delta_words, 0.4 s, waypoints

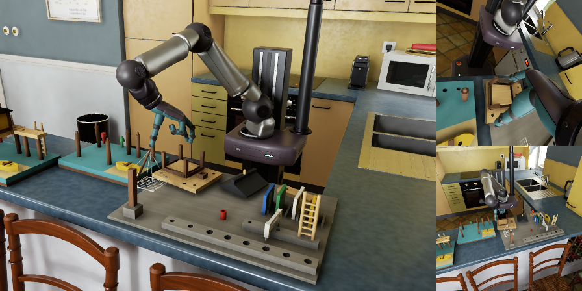R -130 376 991, 0 100 0, 90 0 44, 96, tips 15 -12 123, 24 103 125, 6 106 125, -10 40 66, -21 39 60. Base. Camera 496, 1 36 93, 100 -3 0

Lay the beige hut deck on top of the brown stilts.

R right 47 down 27 near 11 ccw 27t500500500i500503499m500501500r500500499l500500500 B500500500
